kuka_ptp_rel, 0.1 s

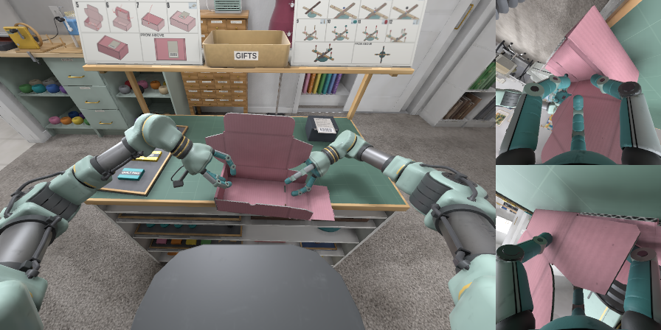R joints 67 38 -80 61 -68 100 -43, 501 -136 51, -34 84 -41, -93 -38 -1, 87, tips 0 -52 147, 40 31 147, -45 26 146. L joints 60 40 -56 106 -109 86 100, 469 66 105, -3 -68 -73, 35 68 -65, 35, tips 0 30 148, 20 -12 147, -20 -12 147. Torso joints 253. Base. Head 0 46. Camera 100 3 545, 69 0 -72, 0 -100 0

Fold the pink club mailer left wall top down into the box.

R: PTP_REL {A1 -0.01, A2 0.06, A3 0.02, A4 0.14, A5 0.01, A6 -0.09, A7 0.09}
R: GRIP(114.5)
L: PTP_REL {A1 3.00, A2 -2.77, A3 -3.76, A4 -0.57, A5 -3.29, A6 2.39, A7 0.28}
L: GRIP(48.1)
L: SET_thumb({thumb_x 0.0, thumb_y -1.2, thumb_z -0.3})
L: SET_index({index_x 1.2, index_y -0.7, index_z 0.0})
L: SET_middle({middle_x -1.5, middle_y -0.3, middle_z 0.0})
